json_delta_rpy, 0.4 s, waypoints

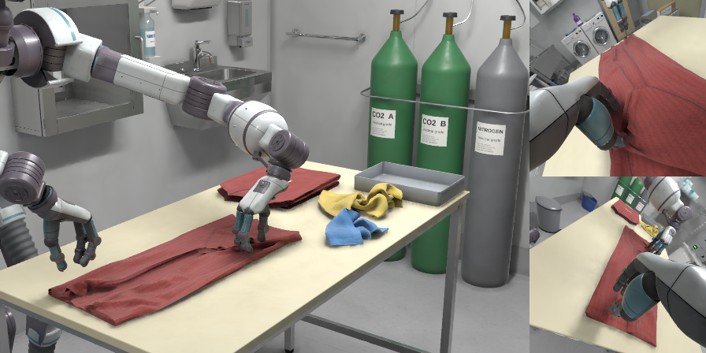R 642 -241 88, 1 -1 -100, 9 100 -1, 26, tips 22 35 153, 30 81 154, 6 81 154. L 826 197 38, -6 1 -100, -3 100 1, 56, tips 21 -20 153, 30 -96 155, 6 -97 155. Base. Camera 1918 -1256 764, -56 77 -29, 81 59 0

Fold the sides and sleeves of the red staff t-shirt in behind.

{"right": {"position": {"x": -1.5, "y": -0.2, "z": 1.1}, "rotation": {"roll": -0.1, "pitch": 0.2, "yaw": 4.7}, "thumb": {"thumb_x": 0.1, "thumb_y": -0.3, "thumb_z": 0.1}, "index": {"index_x": 0.0, "index_y": -0.7, "index_z": 0.2}, "middle": {"middle_x": 0.0, "middle_y": -0.1, "middle_z": 0.0}}, "left": {"position": {"x": 9.2, "y": -2.9, "z": 42.6}, "rotation": {"roll": 0.1, "pitch": -0.2, "yaw": 0.1}, "thumb": {"thumb_x": 0.1, "thumb_y": 0.2, "thumb_z": 0.0}, "index": {"index_x": 0.0, "index_y": -0.1, "index_z": 0.0}, "middle": {"middle_x": 0.0, "middle_y": -0.1, "middle_z": 0.0}}}
